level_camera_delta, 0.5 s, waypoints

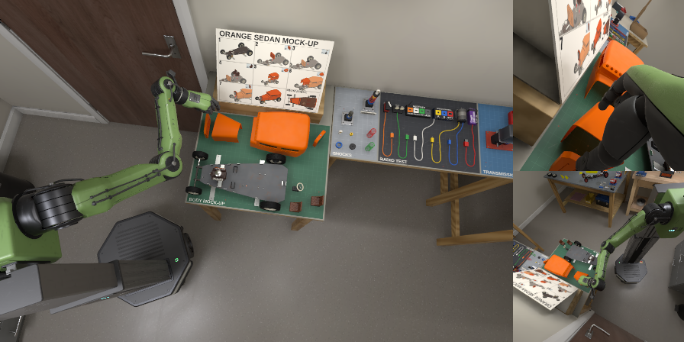R -197 1227 595, 16 99 0, 98 -16 -9, 47, tips 15 4 125, 15 88 126, 6 43 74, -10 40 66. Base. Camera 2220, 0 97 26, 100 0 0

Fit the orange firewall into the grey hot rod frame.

R488523499498501505476t500516499i500484500m500500500r500500500
